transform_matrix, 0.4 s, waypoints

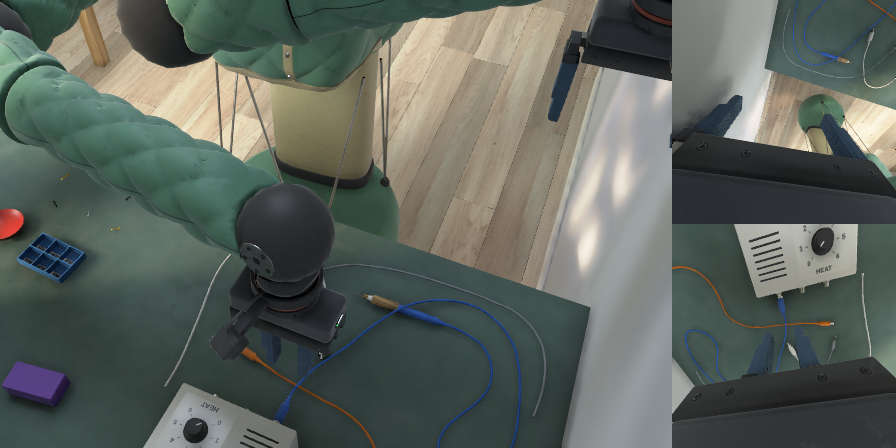R 796 308 118, 9 0 -100, -7 -100 0, 29. L 537 575 335, 0 0 -100, 0 -100 0, 110. Camera 1098 468 779, -59 -21 -78, -33 94 0
right matrix: 0.994 -0.066 0.089 0.796 -0.066 -0.998 -0.004 0.308 0.089 -0.002 -0.996 0.118; gripper: 0.029
left matrix: 1.000 0.000 -0.002 0.537 0.000 -1.000 -0.001 0.575 -0.002 0.001 -1.000 0.335; gripper: 0.110

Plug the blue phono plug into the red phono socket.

right matrix: 0.994 -0.067 0.085 0.788 -0.067 -0.998 -0.006 0.309 0.085 0.000 -0.996 0.128
left matrix: 1.000 0.000 -0.001 0.537 0.000 -1.000 0.000 0.575 -0.001 0.000 -1.000 0.335
